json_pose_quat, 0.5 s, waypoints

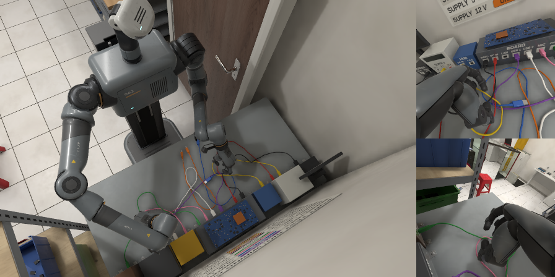R 533 -281 123, 17 -19 -97, -89 -45 -7, 10, tips 17 28 107, 26 65 109, 6 44 75, -13 40 66. L 474 157 85, 4 -27 -96, -92 -38 7, 13, tips 17 -26 108, 26 -66 109, 6 -44 75, -13 -40 67. Base. Camera 674 -149 1342, -26 25 -93, 53 84 7
{"right": {"position": [0.533, -0.281, 0.123], "rotation": [0.037, 0.843, -0.521, 0.126], "gripper": 0.010, "thumb": [0.017, 0.028, 0.107], "index": [0.026, 0.065, 0.109], "middle": [0.006, 0.044, 0.075], "ring": [-0.013, 0.040, 0.066]}, "left": {"position": [0.474, 0.157, 0.085], "rotation": [0.101, 0.827, -0.546, 0.091], "gripper": 0.013, "thumb": [0.017, -0.026, 0.108], "index": [0.026, -0.066, 0.109], "middle": [0.006, -0.044, 0.075], "ring": [-0.013, -0.040, 0.067]}, "base": [0.000, 0.000, 0.000]}

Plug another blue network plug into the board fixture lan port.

{"right": {"position": [0.530, -0.281, 0.125], "rotation": [0.041, 0.832, -0.540, 0.120], "thumb": [0.017, 0.028, 0.108], "index": [0.025, 0.065, 0.108], "middle": [0.006, 0.044, 0.074], "ring": [-0.013, 0.041, 0.066]}, "left": {"position": [0.476, 0.132, 0.070], "rotation": [0.113, 0.809, -0.569, 0.096], "thumb": [0.016, -0.026, 0.108], "index": [0.025, -0.066, 0.109], "middle": [0.006, -0.044, 0.074], "ring": [-0.013, -0.040, 0.065]}}
